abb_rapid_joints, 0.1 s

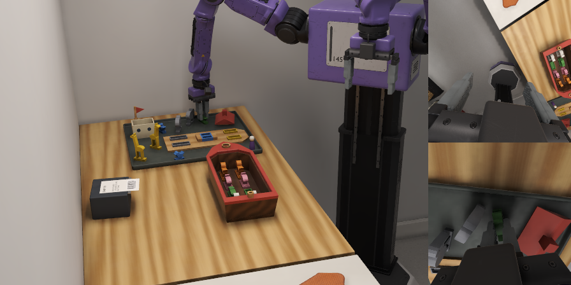R joints 153 55 -77 108 54 -24 -1, 71 -623 855, 0 0 -100, -85 52 0, 15. L joints 146 0 13 64 23 -99 42, 586 175 1246, 0 0 -100, 0 -100 0, 94. Torso joints 829. Base. Camera 1987 564 1739, -79 -47 -41, -49 87 -4
T_ROB_R: MoveAbsJ [153.5,55.0,-76.7,107.8,54.2,-24.1,-0.7], vmax, fine, tool0;
T_ROB_R: g_MoveTo 15.1;
T_ROB_L: MoveAbsJ [145.9,0.1,13.1,63.9,23.2,-99.5,42.4], vmax, fine, tool0;
T_ROB_L: g_MoveTo 94.0;
Set_torso [828.5];
Set_base [0.0,0.0,0.0];

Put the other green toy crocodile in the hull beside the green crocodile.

T_ROB_R: MoveAbsJ [153.5,46.9,-79.3,112.0,54.5,-29.5,2.9], vmax, fine, tool0;
T_ROB_R: g_MoveTo 0.1;
T_ROB_L: MoveAbsJ [145.9,0.2,13.0,64.0,23.1,-99.4,42.2], vmax, fine, tool0;
Set_base [0.1,0.0,0.0];
